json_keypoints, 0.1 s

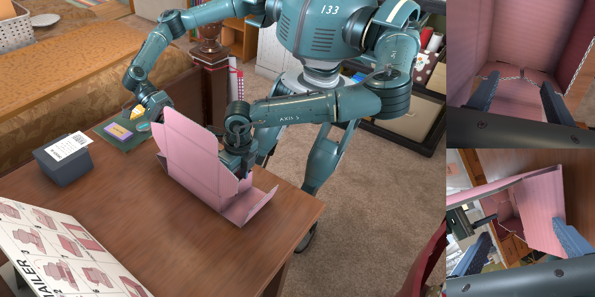R 520 -136 106, 1 84 -54, -1 -54 -84, 87. L 523 90 76, 1 0 -100, -100 -1 -1, 59. Base. Camera 969 448 724, -54 -49 -68, -67 74 0
{"right": {"points": [519.5, -236.9, 171.3, 520.8, -107.0, 151.2, 519.5, -165.4, 61.0]}, "left": {"points": [522.5, 90.2, 195.9, 483.6, 89.9, 75.6, 562.8, 91.1, 76.1]}, "base": [0.0, 0.0, 0.000]}

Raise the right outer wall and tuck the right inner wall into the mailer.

{"right": {"points": [520.6, -225.3, 157.2, 520.4, -102.6, 132.0, 519.4, -136.8, 68.6]}, "left": {"points": [522.2, 90.5, 177.9, 481.3, 90.3, 58.3, 560.9, 91.0, 57.6]}, "base": [-0.1, -0.1, 0.000]}
